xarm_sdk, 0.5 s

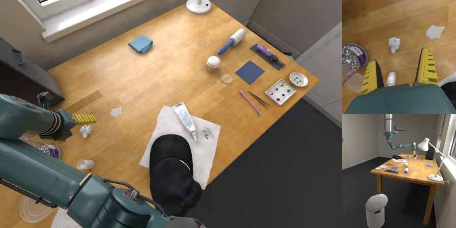R 551 163 845, 17 0 -99, 0 -100 0, 92. Base. Camera 244 -34 1318, 29 -22 -93, -61 -79 0
arm.set_servo_cartesian([550.8, 163.2, 844.6, 179.9, -9.7, 0.0])
arm.set_gripper_position(849)
base.move(0.0, 0.0, 0.0)

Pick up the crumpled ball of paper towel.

arm.set_servo_cartesian([550.6, 163.1, 810.9, 179.9, -9.6, 0.0])
